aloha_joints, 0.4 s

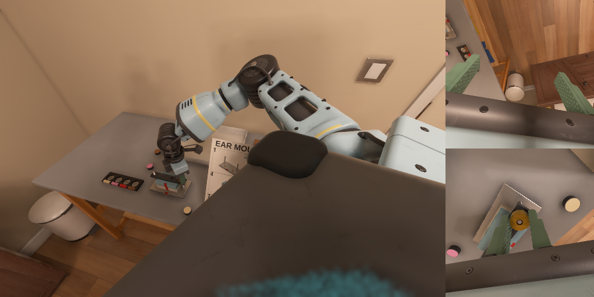R joints 108 37 -126 92 -85 57 158, 483 -245 885, 0 0 -100, -96 27 0, 26. L joints 121 31 -75 86 -74 115 -119, 459 175 1280, 0 0 -100, 0 100 0, 110. Torso joints 501. Base. Head -47 44. Camera 92 -60 1430, 49 -53 -69, -74 -68 0
[2.111, 0.548, -1.312, 1.503, -1.287, 2.008, -2.085, 1.00, 1.886, 0.641, -2.208, 1.609, -1.492, 1.003, 2.766, 0.24, 0.501, 0.000, 0.000, 0.000, -0.827, 0.764]

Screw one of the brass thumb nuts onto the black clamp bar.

[2.112, 0.548, -1.312, 1.503, -1.286, 2.009, -2.084, 1.00, 1.872, 0.650, -2.184, 1.610, -1.508, 1.018, 2.890, 0.00, 0.501, 0.000, 0.000, 0.000, -0.824, 0.764]
